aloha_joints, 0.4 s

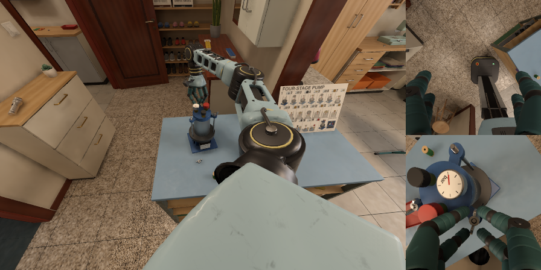R joints 76 66 -70 50 88 -105 -16, 446 -555 255, -19 18 -97, 98 1 -19, 9, tips 19 -13 131, 19 13 131, -19 13 131, -19 -13 131. L joints 154 30 -128 82 -40 101 -51, 440 182 560, 0 0 -100, 0 -100 0, 112, tips 19 66 131, 19 -66 131, -19 -66 131, -19 66 131. Torso joints 801. Base. Head -57 50. Camera 96 -66 697, 35 -54 -77, -83 -55 0
[2.681, 0.523, -2.227, 1.439, -0.690, 1.756, -0.895, 1.00, 0.019, 0.066, 0.131, 0.019, -0.066, 0.131, -0.019, -0.066, 0.131, -0.019, 0.066, 0.131, 1.326, 1.154, -1.225, 0.871, 1.533, -1.834, -0.274, 0.08, 0.019, -0.013, 0.131, 0.019, 0.013, 0.131, -0.019, 0.013, 0.131, -0.019, -0.013, 0.131, 0.801, 0.000, 0.000, 0.000, -0.988, 0.870]

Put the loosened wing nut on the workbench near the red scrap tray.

[2.683, 0.525, -2.226, 1.442, -0.690, 1.756, -0.893, 1.00, 0.019, 0.066, 0.131, 0.019, -0.066, 0.131, -0.019, -0.066, 0.131, -0.019, 0.066, 0.131, 1.251, 1.295, -1.187, 1.140, 1.525, -1.710, -0.786, 0.08, 0.019, -0.012, 0.131, 0.019, 0.012, 0.131, -0.019, 0.013, 0.131, -0.019, -0.012, 0.130, 0.801, 0.000, 0.000, 0.000, -0.988, 0.870]
